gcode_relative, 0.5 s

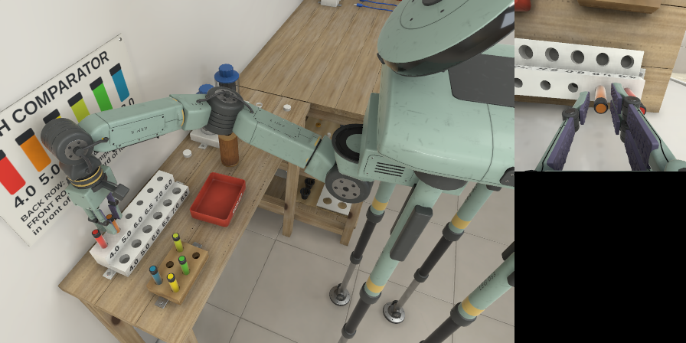R 756 263 104, 0 0 -100, 4 100 0, 30. Base. Camera 289 616 767, 19 -65 -73, -96 -27 -1

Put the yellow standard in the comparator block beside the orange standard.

G91 G1 X-6.3 Y3.4 Z40.5
